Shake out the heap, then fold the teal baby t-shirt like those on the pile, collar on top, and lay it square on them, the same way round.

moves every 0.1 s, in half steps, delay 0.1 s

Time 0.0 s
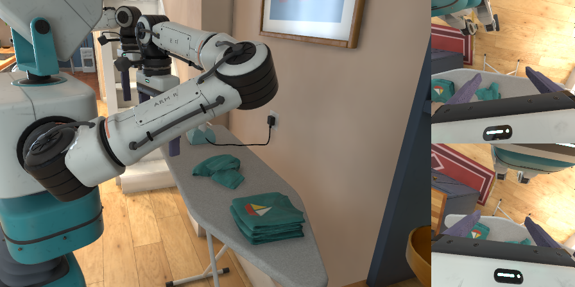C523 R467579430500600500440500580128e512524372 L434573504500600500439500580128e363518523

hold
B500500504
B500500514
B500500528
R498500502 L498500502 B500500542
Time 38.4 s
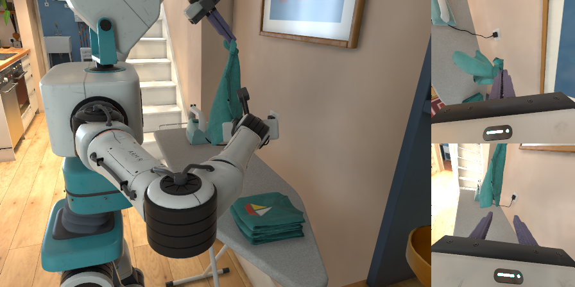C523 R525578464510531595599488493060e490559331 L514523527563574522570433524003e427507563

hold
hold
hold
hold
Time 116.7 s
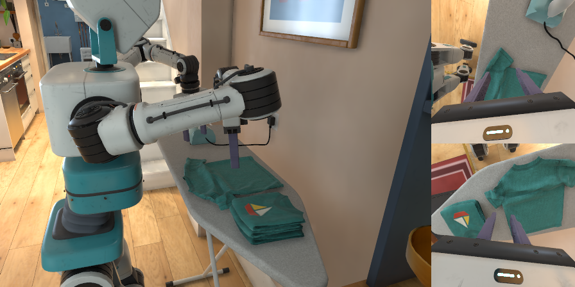C523 R521611474513599504499496600040e519537396 L482611527509600503564491576080e425537581

R559508524500484494500 L503512472496464496500
R559510522500482494500 L505512468496464496507
R559510522502482494500 L505512468496464498500
R557510522502484494500 L505514468496462498507
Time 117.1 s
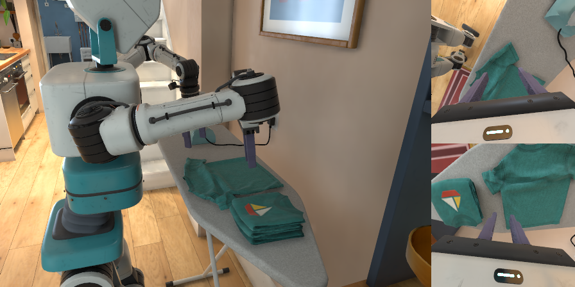C523 R534613479516599506486496599037e519540400 L483614520510599504541492591094e432535578

R553510522500484494500 L503514466496462496500
R549510520500484494500 L503514466496464496506e533486481
R545510519500486496500 L505514468496464496500
R541510517500488496500 L505514468498464498507
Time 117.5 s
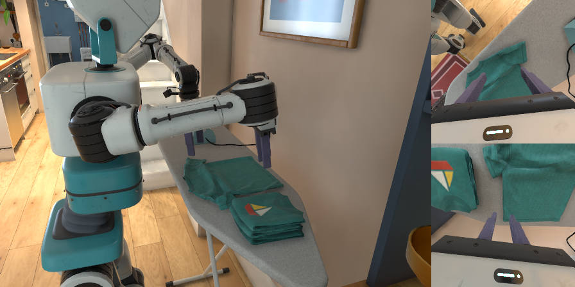C523 R544615483518598507476497597037e519543404 L484617514512599504517494598100e439533574

R532512513500490496500 L503516470496468498500
R524512511500492498500 L503516472496470496507
R518510509500494498500 L503514472496472498500
R514510508500496498500 L503514474498474498506
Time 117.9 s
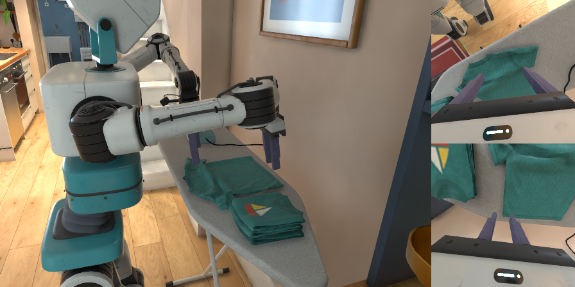C523 R550618486519598508469498595037e519546407 L485621507512599505490496599120e447533570

R512514508500496498500 L503516478498478498500
R512516508500496500500 L503516480498482498500
R512518506500496500500 L503516482498486498500
R512518506500494498500 L503518482498488498503
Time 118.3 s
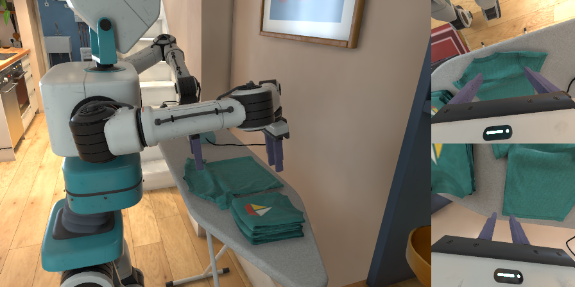C523 R553622487519598508466499594037e519548409 L485624502513599506477497597123e453533566

R510518506 L503522482498488500500
R510518506500496500500 L503524484498488500500e521506483
R510518506500496500500 L501526484498488500500e521508483
R508518506 L501526484498488498500e521512483
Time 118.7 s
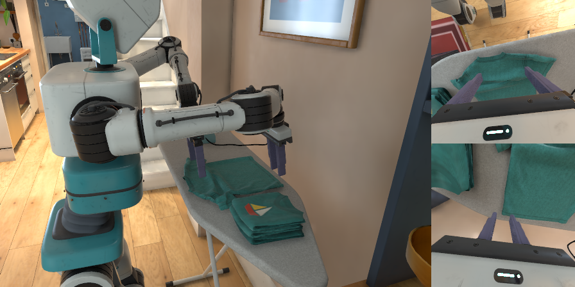C523 R555625488519598509463499593037e519551411 L486630499512599506468498595123e458535562

R508516504498498500500 L503526484498490498500e520512487
R506516502498496500500 L502524486498492500504
R504514504 L502522490498492500500
R504510504 L502518492498494500505
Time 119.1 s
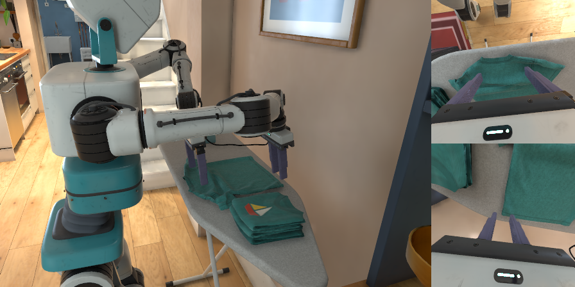C523 R556629489519598508461500592037e519553413 L487635496512599505462500593123e462538559

R504506502 L502512494500496500500
R502504500 L502508494
R502502500500498500500
L500502500
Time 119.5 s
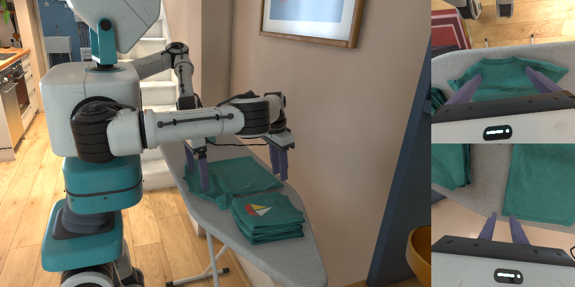C523 R557630489519598508461500592037e519554414 L487637495512599506461499592128e463540558

hold
hold
hold
L500504500
L500508500
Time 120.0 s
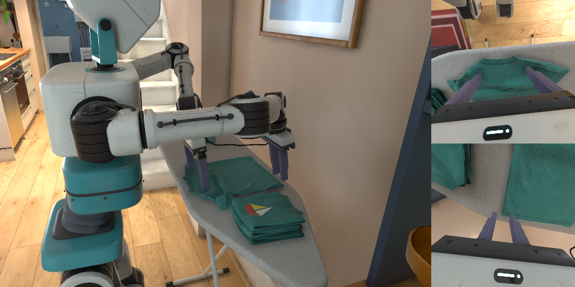C523 R557630489519598508461500592037e519554414 L487637495512599506461500592128e463540558

L500512500
L498512500
L498510500
L500510500
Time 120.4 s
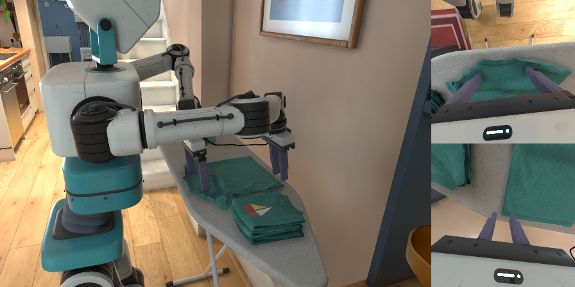C523 R557630489519598508461500592037e519554414 L487640495512599506461500592128e464541558

L500510500
hold
L500500500
hold
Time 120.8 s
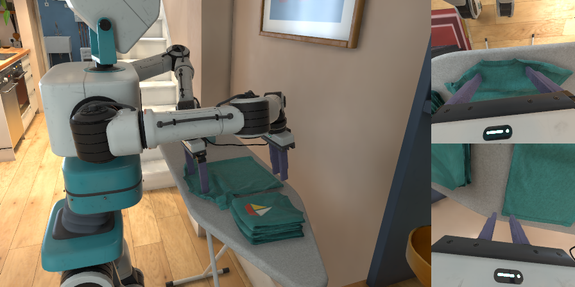C523 R557630489519598508461500592037e519554414 L487640495512599506461500592128e464542558

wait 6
L500502500
L498502500
L496502498
L494502496
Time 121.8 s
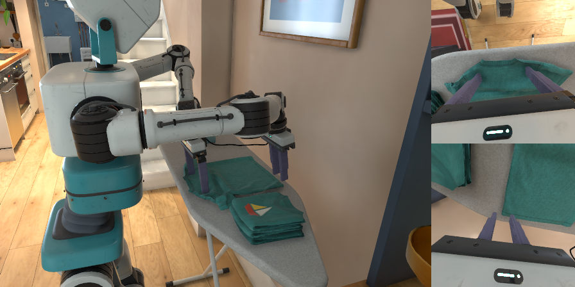C523 R557630489519598508461500592037e519554414 L486640495513599506461500592128e464542558

L492502496500500500500
L490502496
L488504496
L488504494
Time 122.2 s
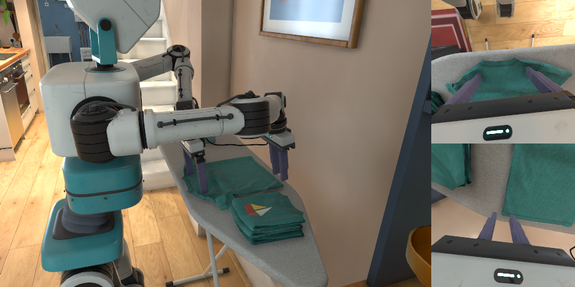C523 R557630489519598508461500592037e519554414 L485640494513599506460500592128e464542558

L488504494
L490504496
L490504496
hold
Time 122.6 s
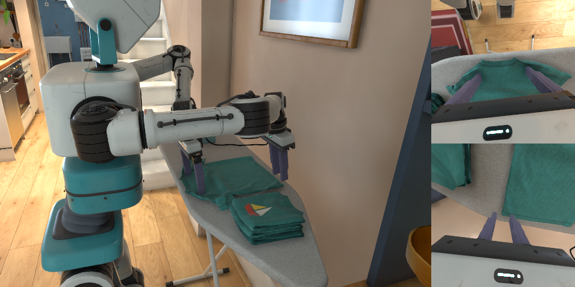C523 R557630489519598508461500592037e519554414 L483640493513599506460500592128e465542557

L494504498
hold
hold
L498496498500500500493
L498490498500500500490
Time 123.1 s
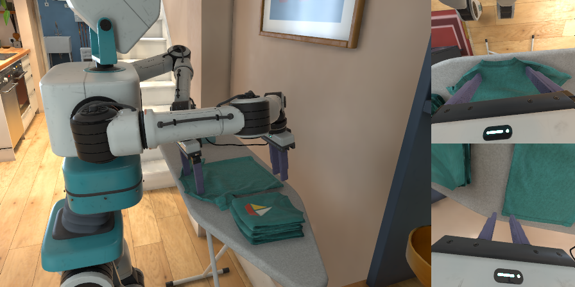C523 R557630489519598508461500592037e519554414 L483640493513599506460500592128e465542557

L500482498500500502490
L502476498500500502482
L504474498
L504476496500500500482
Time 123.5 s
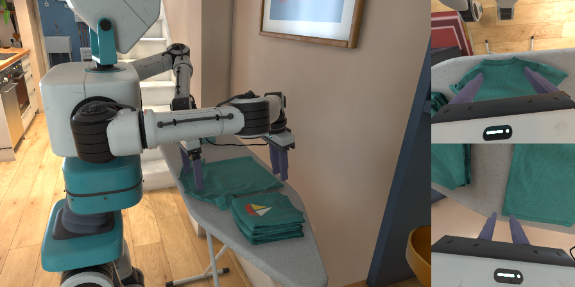C523 R557630489519598508461500592037e519554414 L483635493512599506460500592110e464539557

L508480492500498500500
L512482488500496500490
L517484481500496498500
L523484475500494498490
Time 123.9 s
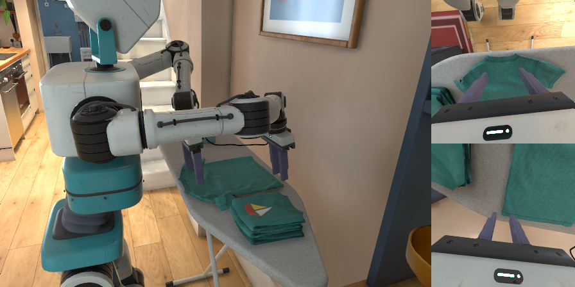C523 R557630489519598508461500592037e519554414 L485631490512599506459500591090e465537555

L529484469500492498500
L533484465500490498490
L535484463502488500500e526488453
L537486461502488500490
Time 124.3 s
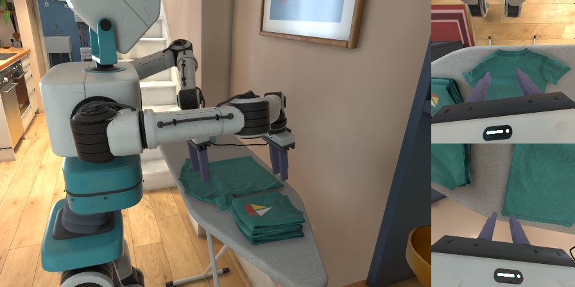C523 R557630489519598508461500592037e519553414 L492627482513599508452499588070e470535547

L539488459500488498500
L537490459500488498490
L535490463500490498500
L535492465500490498490
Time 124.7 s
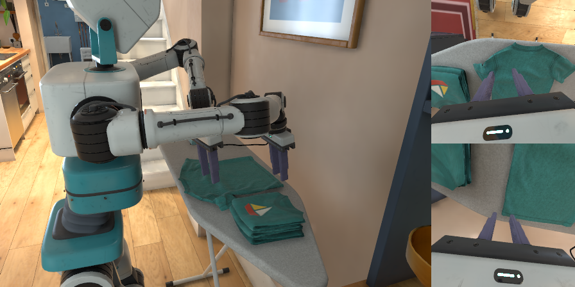C523 R557630489519598508461500592037e519553414 L499625474513599509445499583050e475535537

L531494469500490498500
L527498475500492498500
L525502479500494498500
L523506481500494500500
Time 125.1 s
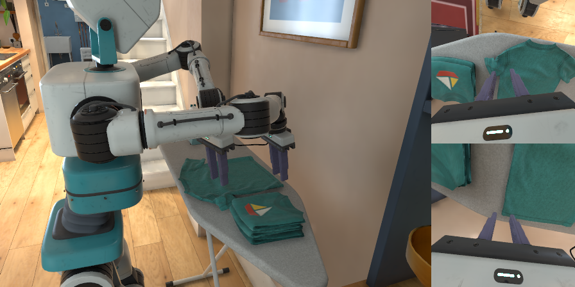C523 R557630489519598508461500592037e519553414 L506624468513599511439499579040e478536530

L523512483500494500500
L524518485498494498497
L522522485498494498500
L520524487500496500500e507510478
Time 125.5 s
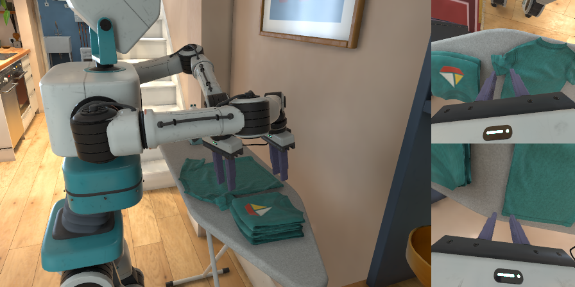C523 R557630489519598508461500592037e519553414 L511627465513599511435500576040e480540525

L520522489500496500500
L518518491500496498496
L512514494
L506510496500498500500
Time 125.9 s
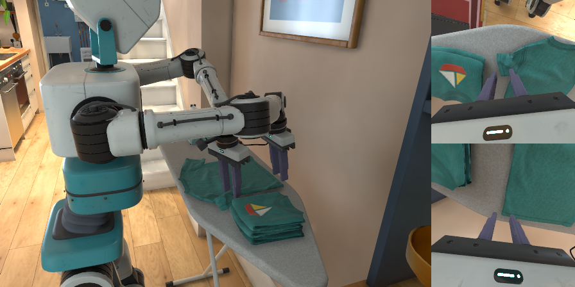C523 R557630489519598508461500592037e519554414 L515632462512599511433500574036e482542521

hold
L502502500
hold
L500500500
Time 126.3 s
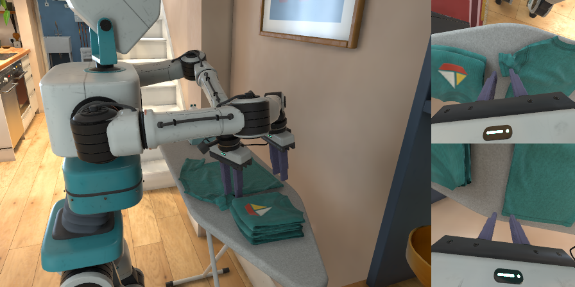C523 R557630489519598508461500592037e519554414 L516633462512599511432500574036e482543521

hold
R500502500 L500500500
R500506500 L500502500
R500510500 L500506500
R500512500 L500510498
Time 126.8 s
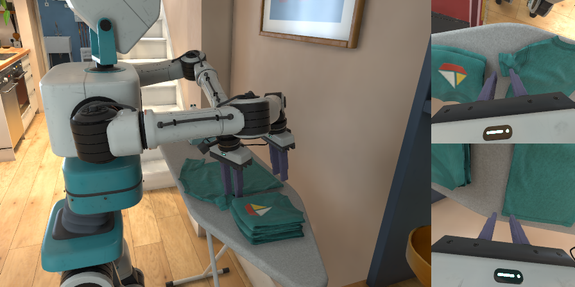C523 R557631489519598508461500592037e519554414 L516633462512599511433500574036e482543521

R500514500 L500510498
R500516500 L500510498
R500516500 L500510498500502498500
R500516500 L500512498
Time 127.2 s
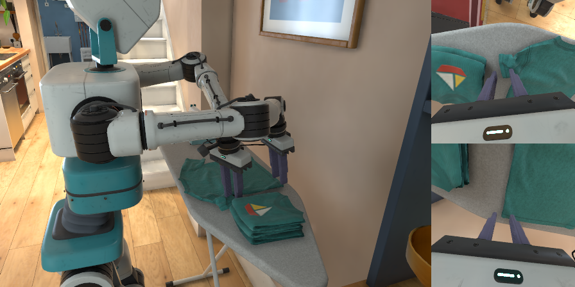C523 R557634489519598508461500592037e519556414 L516635461512599511433500574036e482544520

R500516500 L498510498
R500514500 L500508498
R500510500 L500508500
R500506500
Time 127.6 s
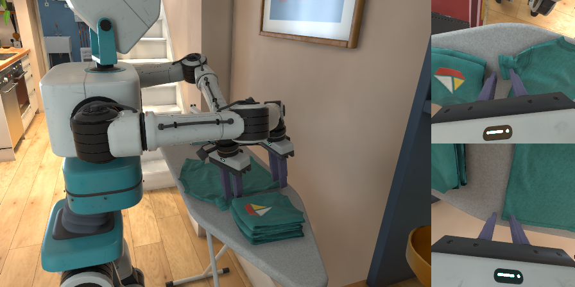C523 R557637489519598508461500592037e519558414 L516637461513598511433500574036e483545520

L500502500
hold
hold
R500502500 L500502500
R500506500 L500504500
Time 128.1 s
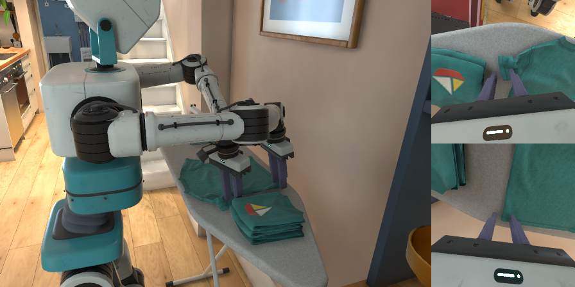C523 R557637489519598508461500592037e518558414 L516638461513598511433500574036e483546520

R500508500 L500506500
R502508500 L500508500
R502508500 L500508500
R500508500 L500508500
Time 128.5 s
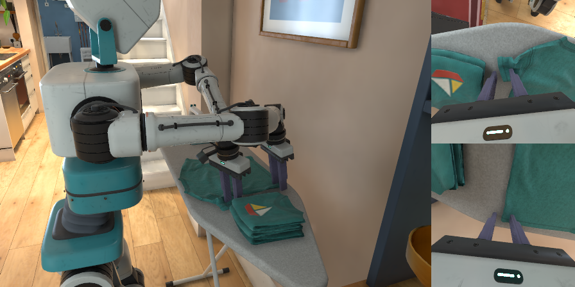C523 R557639489519598508461500592037e518559415 L516640461513598511433500574036e483547520

R500506500
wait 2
R500502500 L500504500
R500504500
R500506500
hold
R500506500
L502506500
R500508500
L500504500
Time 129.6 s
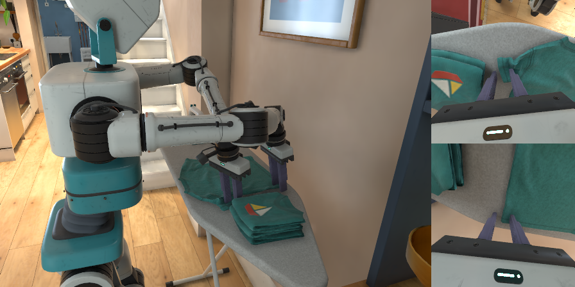C523 R557640489519598509461499592037e518559415 L516640461513598512433500574036e483547519

R500508502498500500494 L500504500500500500496
hold
R498506504500500500490 L500504502500500500491
R498506506
R498506506500500500487 L498504502498500500487
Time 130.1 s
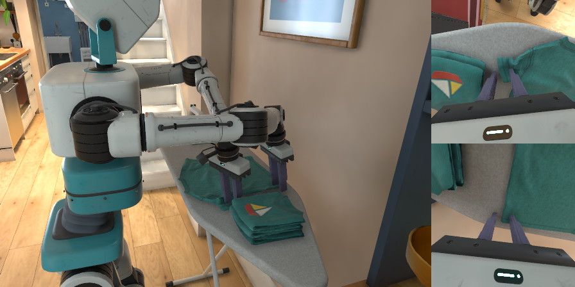C523 R557640490519598509460499592027e518559415 L515640461513598512433499574027e483547519

R498508504
R498508502498500500495 L500504500500500500495
R498508504 L500504502
R500508502500500500496 L500504502500500500495
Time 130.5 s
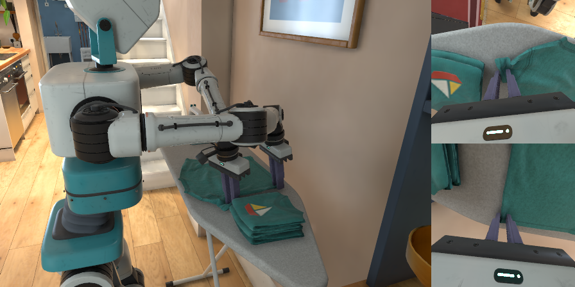C523 R556640491519598508460500592017e518559416 L515640462513598512433500575018e483547520

R498508504500500500500 L498506502
R498508504498500500496 L500506502498500500497
hold
R498508504500500500497 L500506502500500500497
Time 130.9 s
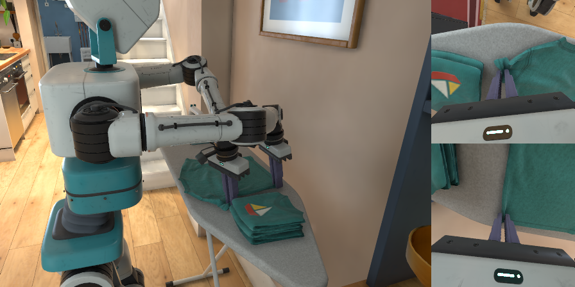C523 R556640492519598508461500592009e518559417 L515640462513599511433500574010e483547520

R498508506
R498508504 L498506502500500500495
R498508506
hold
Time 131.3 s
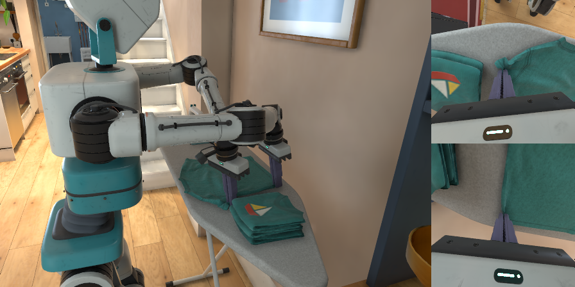C523 R556640492519598508461500592003e517559418 L515640462513598512433500574003e483547521

hold
R498506504 L500508502
hold
L498506502
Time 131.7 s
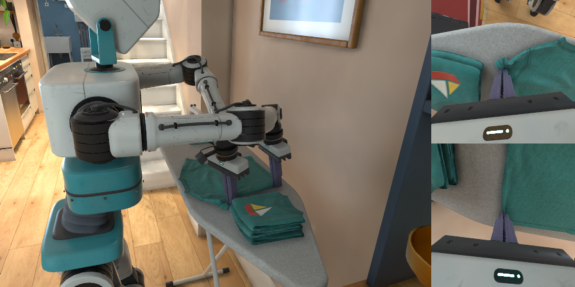C523 R556640493519598508460500592003e517559418 L515640462513598512433500575003e483547521

hold
hold
L498506502500500500500
hold
R498504502 L498502504
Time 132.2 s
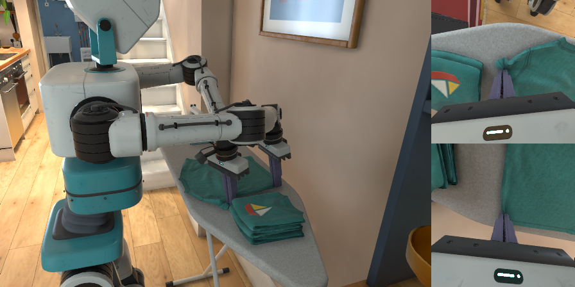C523 R556640493519598508460500592003e517559418 L515640462513598511433500575003e483547521

R498502504 L496494506498502498500
R498498506 L496486508496506496500
R496492506 L496478510496506496500
R498488504 L496474510496508496500
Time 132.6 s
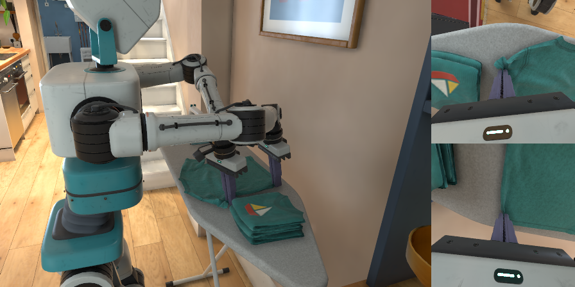C523 R555639493519598508460500592003e517559419 L514638464515598509436503576003e481545525

R500486504498502498500 L494474512496508494500
R498488506 L494474514494508494500
R498488506 L494474514494510494500
R498488506 L494478514494510496500
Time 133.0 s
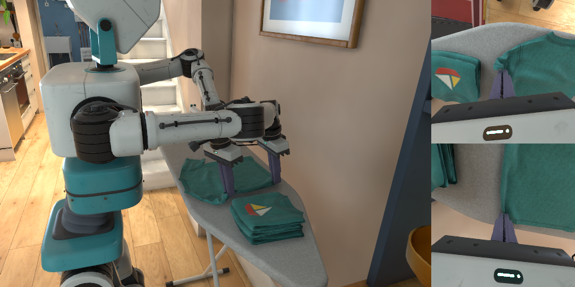C523 R555637495520598507461501592003e517558420 L513632466520598504441509580003e478541533

R498490506 L495482516494510496500
R496492508498500498500 L493484518494510496500
R496494508 L491486518494510494500e479486539
R496494508 L489486520494510494500
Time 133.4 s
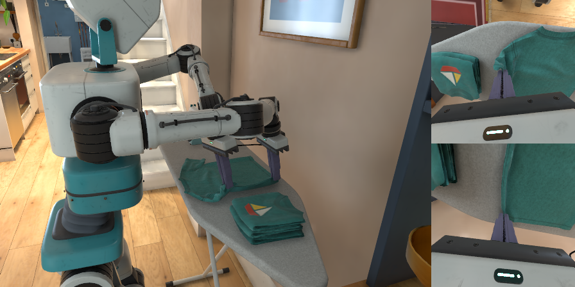C523 R554634496521598506461502592003e516556422 L511628470524597498447515584003e474538541

R494494510 L489486524492510494500
R494494512498500498500 L489488526492512494500
R494494512 L489488528492514494500
R494496512 L487490528492512494500
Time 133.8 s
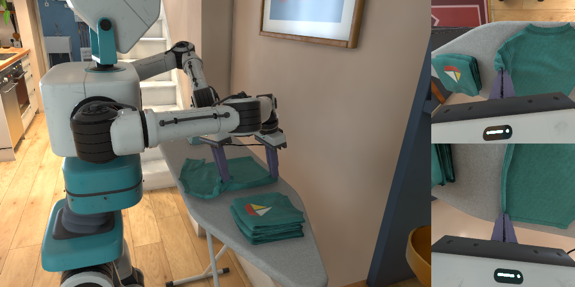C523 R553633499522597505461504592003e515556425 L509624476528595489457523587003e468538552

R496496512 L489494528492512494500
R496498510498502498500 L489496528494512494500
R494500510 L489498526494512496500
R494500512 L489500526492512496500
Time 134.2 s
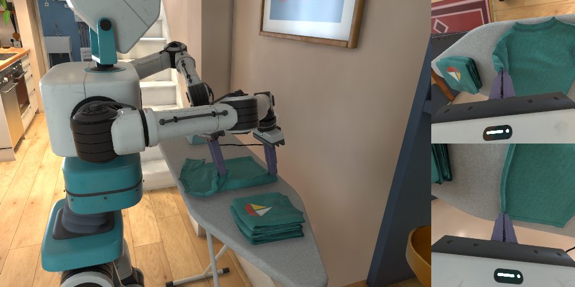C523 R552632501523597504462505592003e513556428 L506623482531593481466530589003e459540563

R496500510 L487504526492512494500
R494502512498500498500 L487504528492512494500
R494502512 L489504528492512496500e451514538
R494502512 L489506528490512496500e449512534
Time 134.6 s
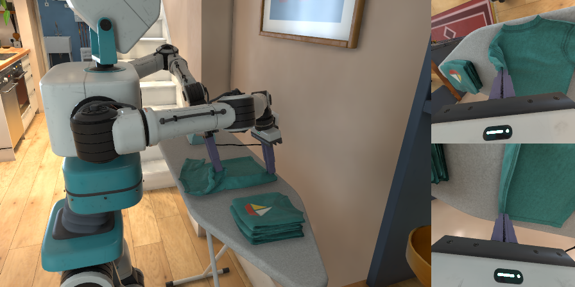C523 R551632504523597503462506592003e512556431 L504624488532591473474536590003e448544572

R496504510498500498500 L489506526490512496500
R496504510 L489506524492512496500
R496504510 L489508522492512496500
R496504508 L491510520492512496500
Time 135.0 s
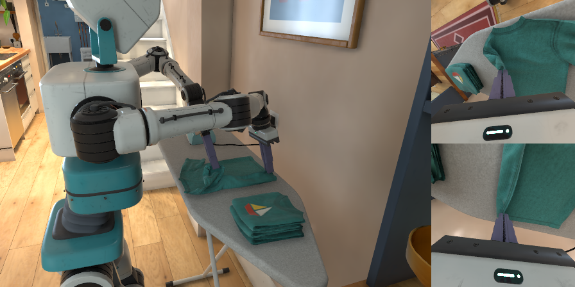C523 R550633506524597502462507592003e510557434 L501625494532588464484543589003e437547579

R496504508 L493510518492510496500
R496504508498500498500 L495514516494510498500
R498506506 L495518516494510498500
R498510506 L494520514492510496500
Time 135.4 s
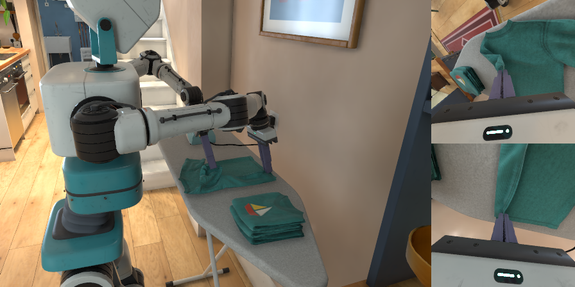C523 R549634508525597501462508592003e508558437 L499628498530584456493549587003e431551582

R498512506 L494524514492510496500
R496512506498502498500 L494524512492510498500
R498512504 L494524510494510498500
R498510504 L496522510494508498500
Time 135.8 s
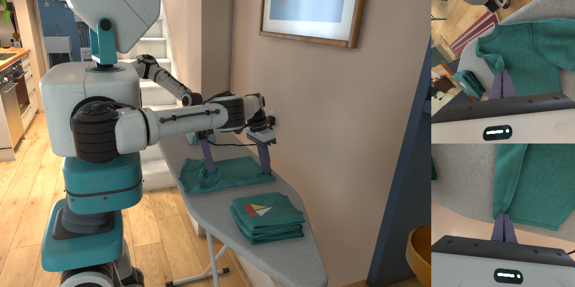C523 R549637509526597500463510593003e507559439 L498633500528581449499553585003e426556583

R500508502 L498518506496506498500
R500506502 L500512504498504498500
L498508502
R500502500
